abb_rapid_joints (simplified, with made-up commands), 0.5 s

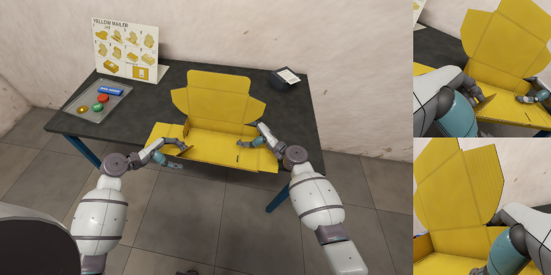R joints 21 21 -21 84 103 -35 -33, 665 -36 814, 8 86 -50, 90 15 40, 57, tips 22 21 153, 30 98 155, 5 98 154. L joints -5 9 15 113 69 -61 5, 487 196 837, 9 -85 -52, -99 -10 -1, 67, tips 21 -14 153, 30 -102 155, 6 -102 155. Torso joints 549. Base. Head 11 54. Camera 124 13 1518, 57 12 -81, 20 -98 0
T_ROB_R: MoveAbsJ [21.4,21.3,-21.4,84.1,102.8,-34.9,-32.6], v10, fine, tool0;
T_ROB_R: g_MoveTo 56.7;
T_ROB_R: Set_thumb [22.1,20.7,153.3];
T_ROB_R: Set_index [29.9,97.5,154.7];
T_ROB_R: Set_middle [5.5,98.1,154.2];
T_ROB_L: MoveAbsJ [-5.3,9.0,15.3,113.1,69.0,-61.3,5.5], v10, fine, tool0;
T_ROB_L: g_MoveTo 67.3;
T_ROB_L: Set_thumb [21.1,-14.4,153.3];
T_ROB_L: Set_index [30.4,-102.2,154.5];
T_ROB_L: Set_middle [5.7,-102.1,154.6];
Set_torso [548.7];
Set_base [0.0,0.0,0.0];
Set_head [11.4,54.4];

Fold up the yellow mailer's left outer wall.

T_ROB_R: MoveAbsJ [21.1,20.5,-20.8,83.3,103.4,-35.3,-35.6], v30, fine, tool0;
T_ROB_R: g_MoveTo 71.3;
T_ROB_R: Set_thumb [4.0,4.6,150.2];
T_ROB_R: Set_index [29.9,94.5,154.7];
T_ROB_R: Set_middle [5.5,98.4,154.2];
T_ROB_L: MoveAbsJ [-13.3,12.7,20.9,110.4,84.6,-51.4,1.2], v200, fine, tool0;
T_ROB_L: g_MoveTo 85.9;
T_ROB_L: Set_thumb [21.1,-5.0,153.3];
T_ROB_L: Set_index [29.4,-110.8,154.5];
T_ROB_L: Set_middle [5.7,-111.4,154.3];
Set_base [0.1,0.1,0.0];
